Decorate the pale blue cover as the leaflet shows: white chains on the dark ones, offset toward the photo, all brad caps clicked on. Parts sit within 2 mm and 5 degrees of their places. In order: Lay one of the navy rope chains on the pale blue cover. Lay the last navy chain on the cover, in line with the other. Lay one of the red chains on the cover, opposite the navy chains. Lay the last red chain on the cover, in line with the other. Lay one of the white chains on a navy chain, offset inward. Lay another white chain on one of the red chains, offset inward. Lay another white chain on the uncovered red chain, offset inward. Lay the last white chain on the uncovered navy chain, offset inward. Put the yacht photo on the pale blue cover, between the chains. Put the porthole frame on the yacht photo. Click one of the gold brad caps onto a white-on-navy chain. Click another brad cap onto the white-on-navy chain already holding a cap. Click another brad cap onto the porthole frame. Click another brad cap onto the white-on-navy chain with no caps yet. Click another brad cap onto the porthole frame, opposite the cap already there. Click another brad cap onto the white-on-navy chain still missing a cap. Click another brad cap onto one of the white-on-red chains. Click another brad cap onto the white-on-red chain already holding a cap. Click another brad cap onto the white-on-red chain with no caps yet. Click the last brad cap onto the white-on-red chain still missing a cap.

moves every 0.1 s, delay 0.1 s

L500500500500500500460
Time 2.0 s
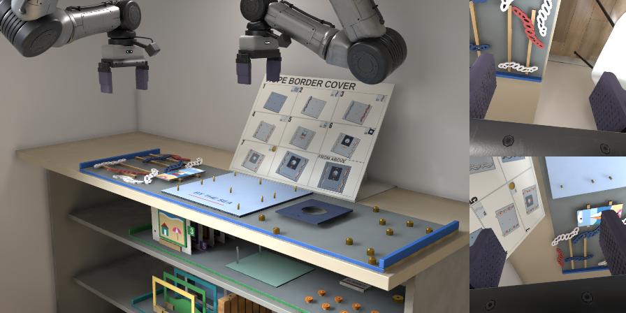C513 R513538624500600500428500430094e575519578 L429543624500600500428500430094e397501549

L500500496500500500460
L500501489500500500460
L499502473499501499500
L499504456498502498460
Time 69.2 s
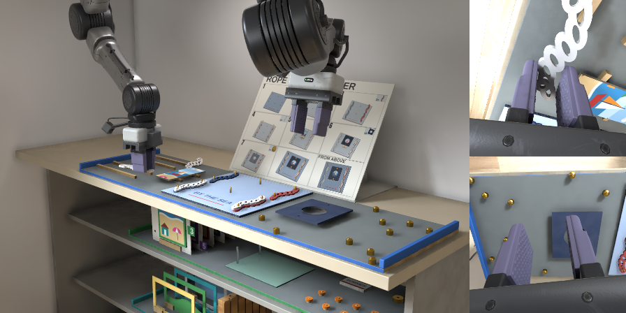C513 R532552526484597479420500560036e514504458 L443593619500600500548500588022e399500672

L563500483500472500500
L564500483500471500500e537530477
L563500483501471500500e539528475
L565500483501472499500e540526472
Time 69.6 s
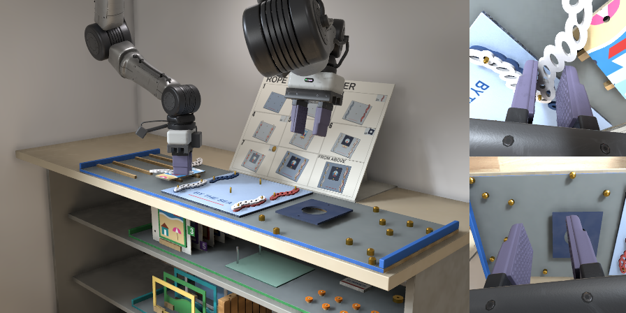C513 R532552526484597479420500560036e514504458 L469593611500600500510500600022e412512664

L564500483500472499500e540524468
L563500483500472499500e541522466
L563499482500472500500e543519464
L563499482500472500500e545515462
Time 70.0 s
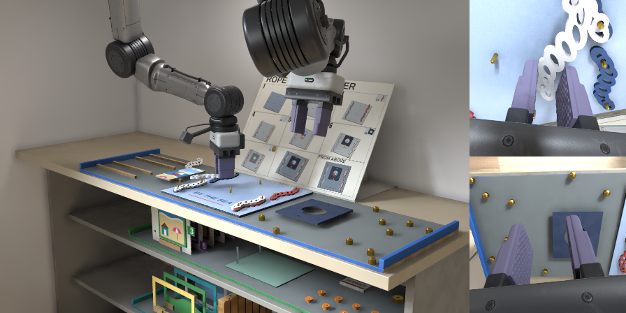C513 R532552526484597479420500560036e514504458 L495593604500600501470500595022e429522651

L564500483500472500500e547511460
L562500484501472499500e547506460
L558501484501474499500e546502462
L543503488501481499500
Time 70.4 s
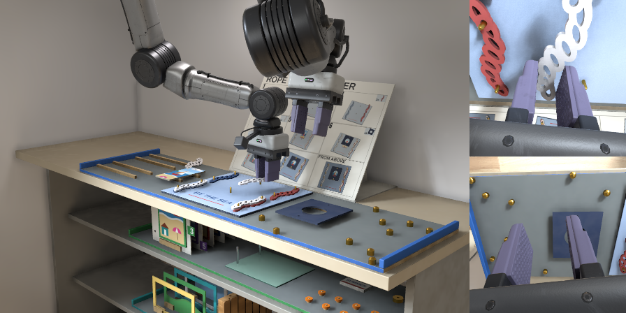C513 R532552526484597479420500560036e514504458 L523594596500600501431499573022e453527631

L526506493500488500500
L511505498
hold
hold
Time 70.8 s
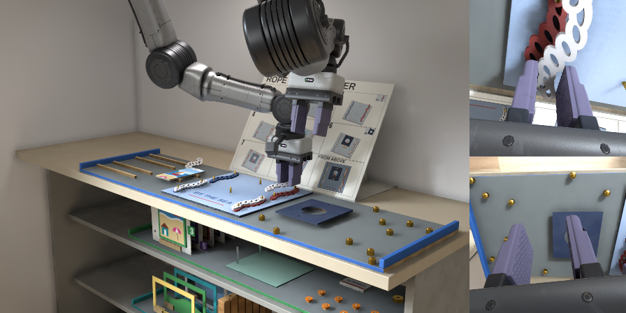C513 R532552526484597479420500560036e514504458 L530595594499600501424499565022e459527625

hold
hold
L501500500
L503501499
L505502498500500499500
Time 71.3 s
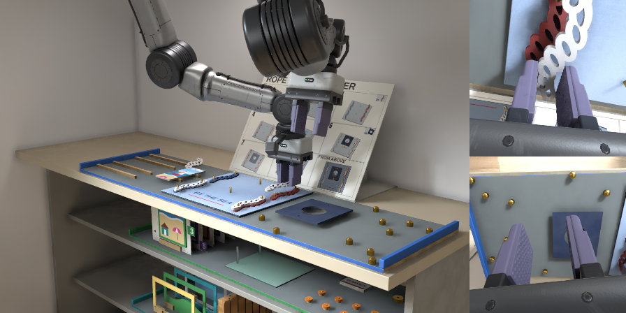C513 R532552526484597479420500560036e514504458 L530595594500600501424499565022e459526626

L505502498
L503503499
L501504500
L500506500
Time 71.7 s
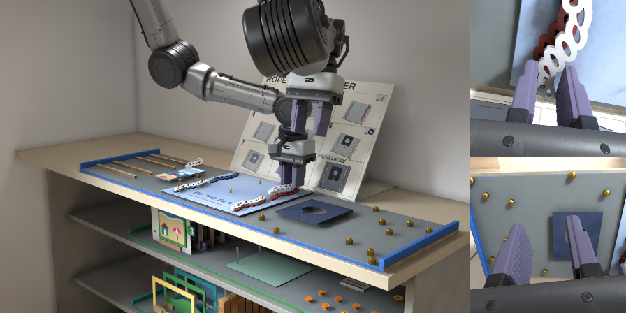C513 R532552526484597479420500560036e514504458 L532596593500600501424500565022e460526624

L500506500
L500505500
L500504500
hold
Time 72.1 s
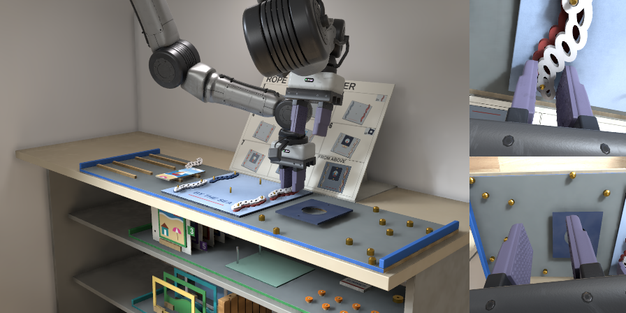C513 R532552526484597479420500560036e514504458 L532599593500600501424500565022e461526624

hold
hold
L500500500501500500510
hold
hold
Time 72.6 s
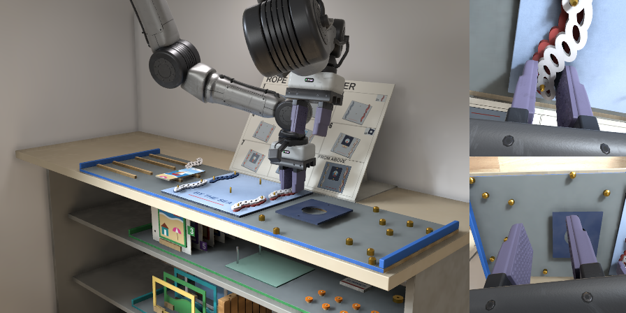C513 R532552526484597479420500560036e514504458 L532599593500600501424499565022e461526623

hold
hold
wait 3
L499495500
L498489502500499500496
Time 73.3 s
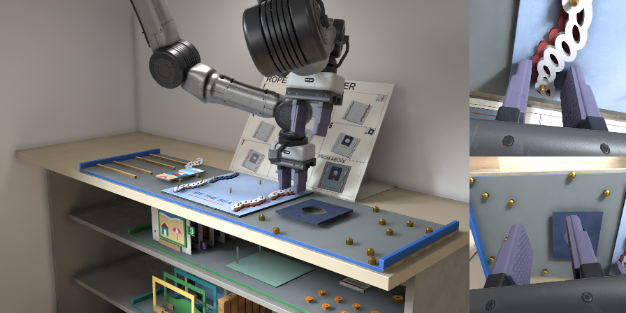C513 R532552526484597479420500560036e514504458 L532599593500600502424499565032e461526623

L490485511501496501500
L481485523502493501500
L469490536503489502500e468503525
L460495544504486503500e462501528
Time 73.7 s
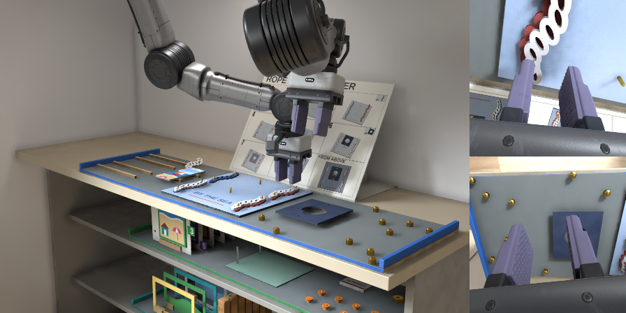C513 R532552526484597479420500560036e514504458 L529594597500600503421498561028e456527627

L456498548505485504500e459500527
L456498549505484504500e459498525
L456498549504484505500e460496524
L457497549504484505500e461493523
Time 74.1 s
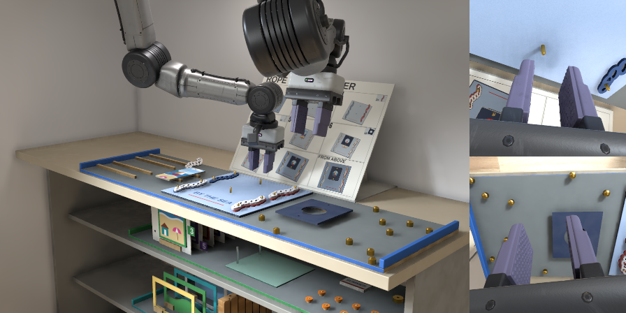C513 R532552526484597479420500560036e514504458 L512592616494599508410491543028e440527639

L457497548504484505500e463491521
L457497548503484505500e464489520
L456498548503485505500e465487519
L456498548503485505500e467486518
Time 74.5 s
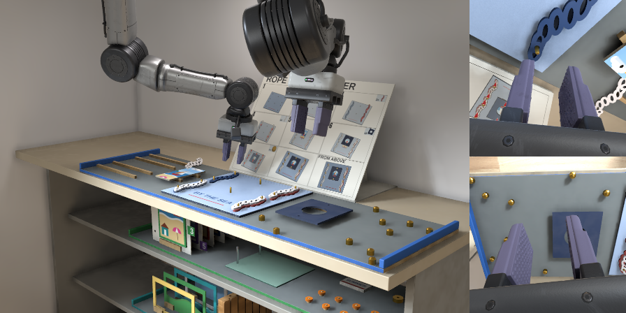C513 R532552526484597479420500560036e514504458 L495590637485598511404483521028e424523648

L457497546503485505500e469485517
L460497543502486505500e473486516
L471498532502490504500
L483499519501494502500
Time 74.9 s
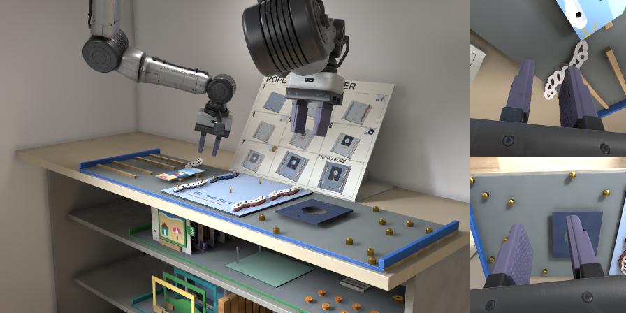C513 R532552526484597479420500560036e514504458 L477589656476597510403476500028e411517655

L493500507500497501500
L498500502
hold
hold
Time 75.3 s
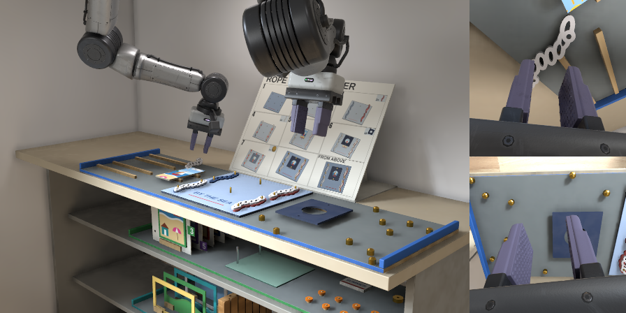C513 R532552526484597479420500560036e514504458 L473589661474596510404474494028e408516657

hold
L500502505
L500505511501500501500
L499509521
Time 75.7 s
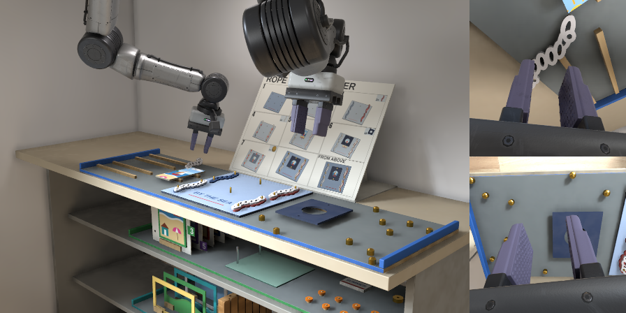C513 R532552526484597479420500560036e514504458 L473589661474596510404474494028e409516657

L499512527501499501500
L498512528
L499512522502499500500
L499513512
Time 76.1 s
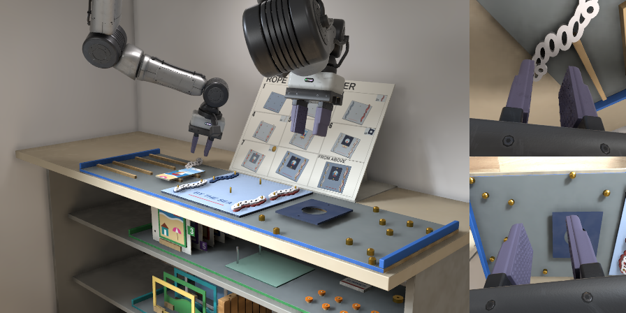C513 R532552526484597479420500560036e514504458 L472594671472595511404473493028e411515659

L500514504
L500512501
L500508500
L500504500
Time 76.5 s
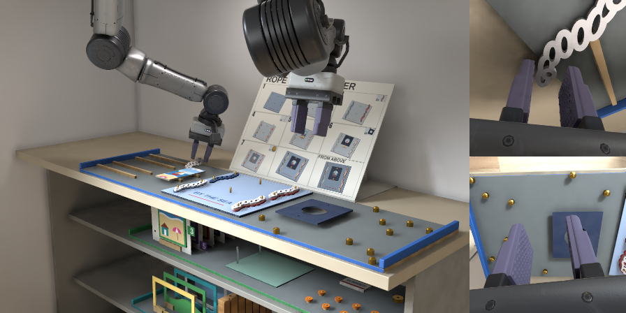C513 R532552526484597479420500560036e514504458 L472599674472595512404473492028e414516658

hold
hold
L500500500500500500472
hold
hold
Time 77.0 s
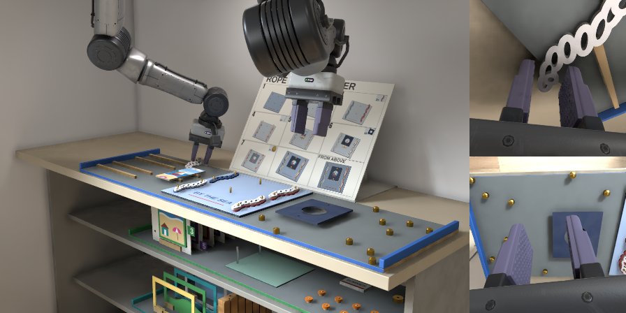C513 R532552526484597479420500560036e514504458 L472600674472595512404473492028e414517658

hold
hold
hold
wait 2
L500494500
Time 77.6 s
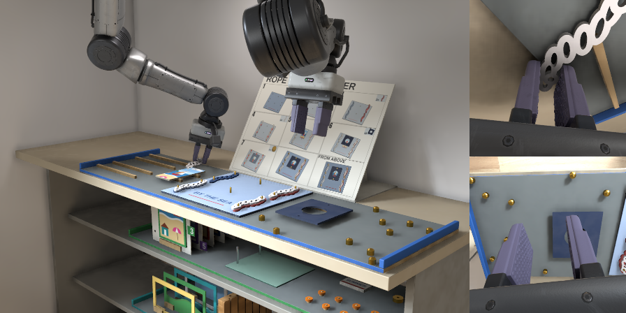C513 R532552526484597479420500560036e514504458 L472600674472595512404473492018e414517658

L501488499500501500500
L504483493499503499500
L510483483498506497500
L519489468497511495500e500501498
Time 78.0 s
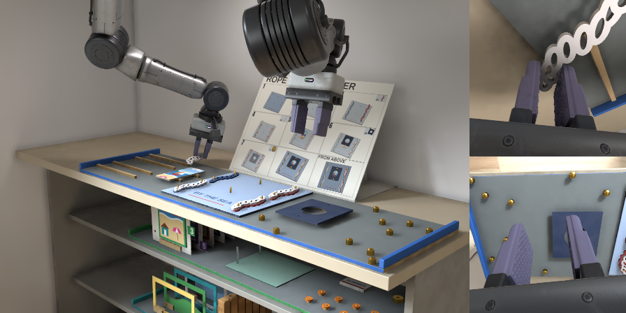C513 R532552526484597479420500560036e514504458 L473595672474596512404474495018e413516659

L527496456497515493500
L533500448496518491500
L534501445494518491500
L532501447494518492500
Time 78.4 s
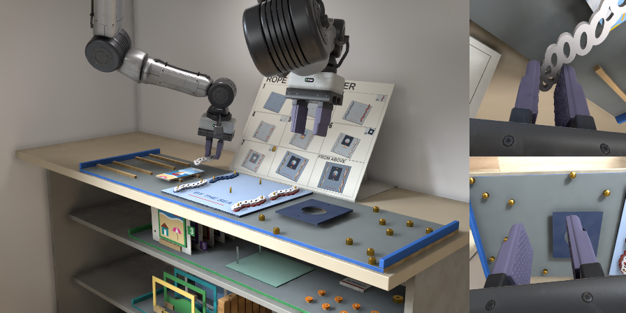C513 R532552526484597479420500560036e514504458 L486593651488599511403486521018e415519654

L529502451494517493500e516509488
L521504464495512495500
L513506479497507496500
L506504492498503498500
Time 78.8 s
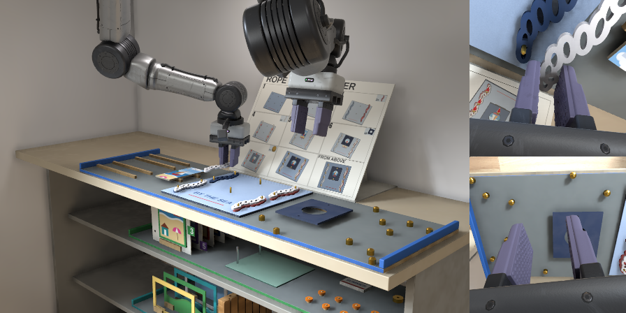C513 R532552526484597479420500560036e514504458 L495594636497600506407495538018e420522650

L501502497
L500500500
hold
hold
L501500499
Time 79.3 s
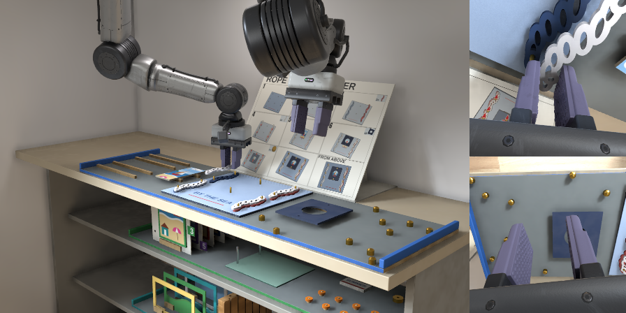C513 R532552526484597479420500560036e514504458 L495595635498600505408496539018e421523649

L503500498
L504501496
L504501496
L504501496501500500500
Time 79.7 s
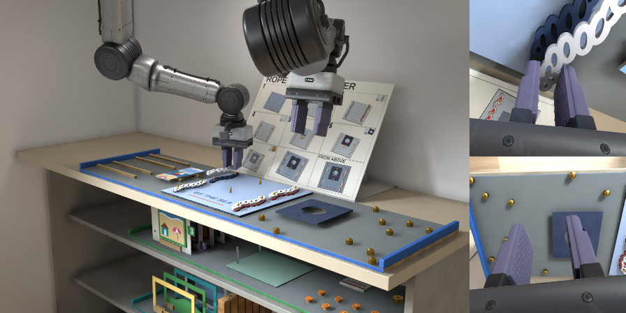C513 R532552526484597479420500560036e514504458 L497595634498600504408496539018e422523648

L504501496
L505501496
L504502496
L503503497
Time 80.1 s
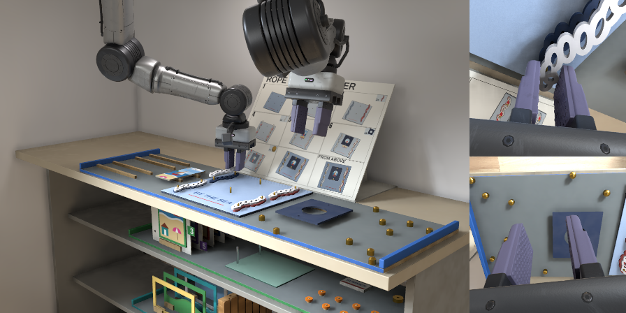C513 R532552526484597479420500560036e514504458 L498596632498600505408496539018e423524647

L502504498
L501505499
L500505500
L500505500
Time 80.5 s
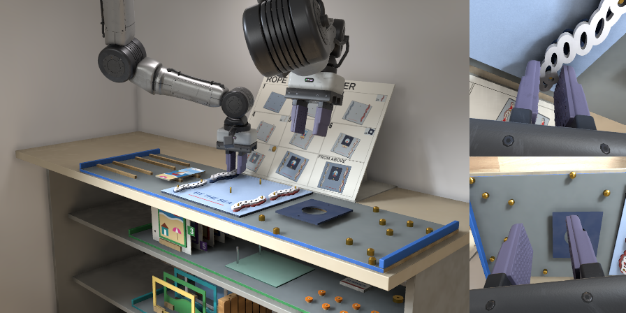C513 R532552526484597479420500560036e514504458 L499598632498600505408496539018e425524646

L500504500
L500503500
hold
hold
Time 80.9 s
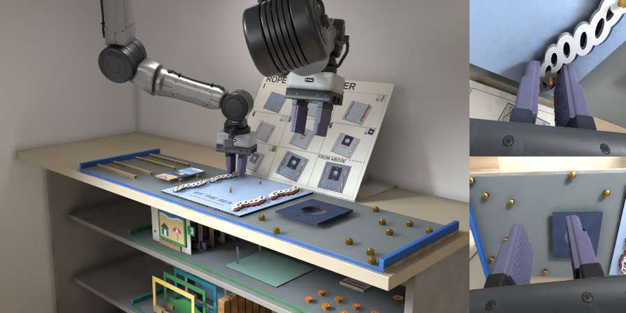C513 R532552526484597479420500560036e514504458 L499599632498600505408496539018e425525645

L500500500
L500500500500500500510
hold
hold
hold
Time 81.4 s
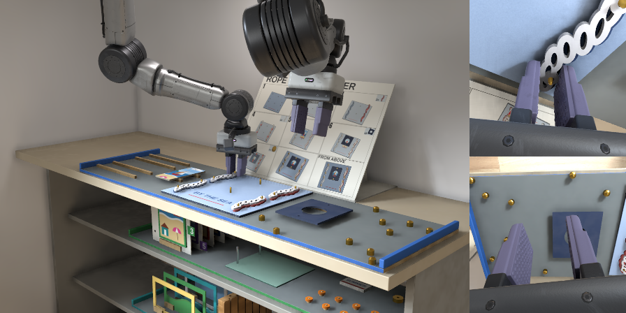C513 R532552526484597479420500560036e514504458 L499599632498600505408496539018e425525645

hold
hold
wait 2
L500495500
L498490500500501500540
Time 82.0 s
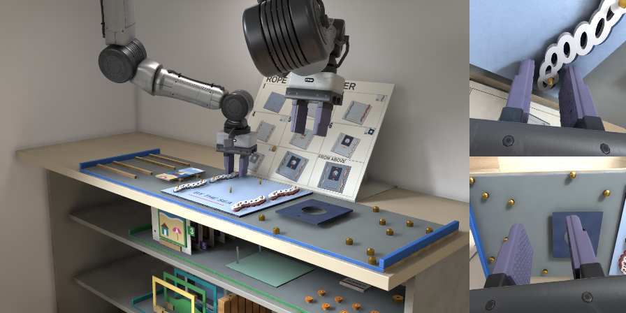C513 R532552526484597479420500560036e514504458 L499599632498600505408496539028e425525645

L489485499500503500540
L478483498499506500540
L461486497499510500540e465487516
L450491496498513500500e457482518
